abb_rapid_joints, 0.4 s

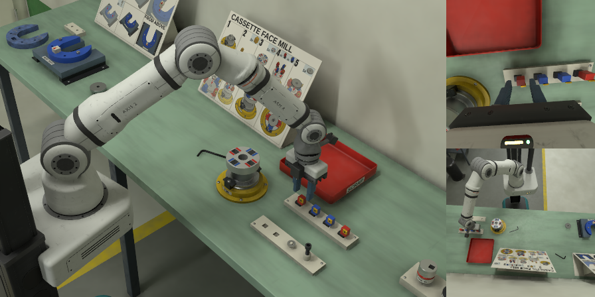R joints 42 48 88 0 43 148, 511 -407 65, 0 -1 -100, -17 -99 1, 38. Torso joints 539. Camera -615 -1026 1255, 60 48 -64, 63 -78 1
MoveAbsJ [42.0,48.0,88.2,-0.5,43.3,147.9], vmax, fine, tool0;
g_MoveTo 37.5;
Set_torso [539.4];

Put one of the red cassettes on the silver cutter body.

MoveAbsJ [42.0,50.2,88.4,-0.5,40.9,147.7], vmax, fine, tool0;
